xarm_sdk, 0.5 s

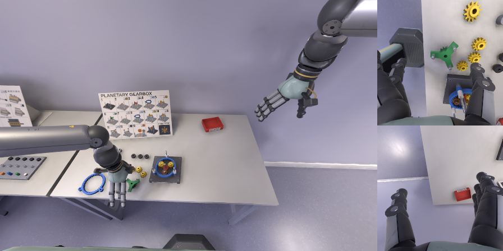R 528 -326 396, 0 0 -100, 0 100 0, 126, tips 0 -75 145, 23 74 147, 0 74 147, -23 74 147. L 386 297 82, -3 0 -100, 100 -1 -3, 125, tips 0 71 147, 23 -102 129, 0 -72 147, -23 -102 129. Base. Camera 135 2 745, 68 2 -73, 2 -100 0
right.set_servo_cartesian([528.3, -325.6, 396.4, -180.0, -0.1, 179.9])
right.set_gripper_position(850)
right.move_thumb(0.0, -75.3, 145.1)
right.move_index(23.0, 73.7, 146.7)
right.move_middle(0.0, 73.7, 146.7)
right.move_ring(-23.0, 73.7, 146.7)
left.set_servo_cartesian([386.1, 296.7, 82.2, -178.3, 0.0, 89.5])
left.set_gripper_position(845)
left.move_thumb(0.0, 70.8, 146.7)
left.move_index(23.0, -102.2, 128.9)
left.move_middle(0.0, -72.2, 147.3)
left.move_ring(-23.0, -102.3, 129.1)
base.move(0.0, 0.0, 0.0)

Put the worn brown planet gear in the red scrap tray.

right.set_servo_cartesian([528.3, -325.5, 396.4, -179.9, -0.1, 179.9])
right.move_index(23.0, 73.6, 146.8)
right.move_middle(0.0, 73.6, 146.8)
left.set_servo_cartesian([389.8, 288.0, 87.7, -178.3, 0.0, 92.7])
left.set_gripper_position(807)
left.move_thumb(0.0, 67.7, 145.4)
left.move_index(23.0, -102.3, 128.8)
left.move_middle(0.0, -66.4, 146.8)
left.move_ring(-23.0, -102.3, 129.0)
base.move(-0.1, 0.1, 0.0)
